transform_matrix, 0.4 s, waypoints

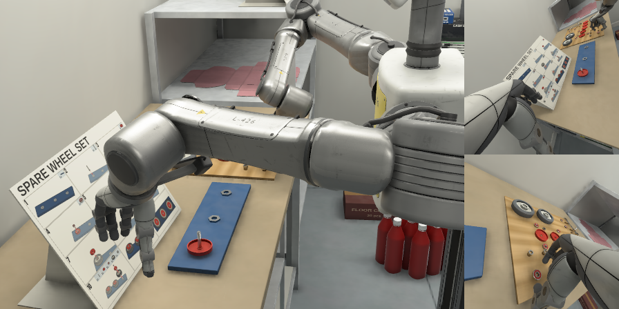R 417 -308 36, 1 -1 -100, 74 -67 2, 28, tips 15 20 123, 17 81 124, 7 47 80, -11 44 71. L 501 443 231, 0 0 -100, -71 70 0, 104, tips 9 10 133, 25 -112 135, 6 -113 135, -11 -113 131. Base. Camera 190 1121 708, 20 -89 -41, -98 -20 -4
right matrix: 0.673 0.739 0.010 0.417 0.739 -0.673 -0.013 -0.308 -0.003 0.016 -1.000 0.036; gripper: 0.028; thumb: 0.015 0.020 0.123; index: 0.017 0.081 0.124; middle: 0.007 0.047 0.080; ring: -0.011 0.044 0.071
left matrix: -0.703 -0.711 0.003 0.501 -0.711 0.703 -0.003 0.443 0.000 -0.004 -1.000 0.231; gripper: 0.104; thumb: 0.009 0.010 0.133; index: 0.025 -0.112 0.135; middle: 0.006 -0.113 0.135; ring: -0.011 -0.113 0.131
base: 0.000 0.000 0.000

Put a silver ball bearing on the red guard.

right matrix: 0.673 0.740 0.013 0.417 0.740 -0.672 -0.012 -0.308 0.000 0.018 -1.000 0.016; gripper: 0.025; thumb: 0.014 0.020 0.125; index: 0.017 0.074 0.123; middle: 0.007 0.047 0.079; ring: -0.011 0.043 0.071
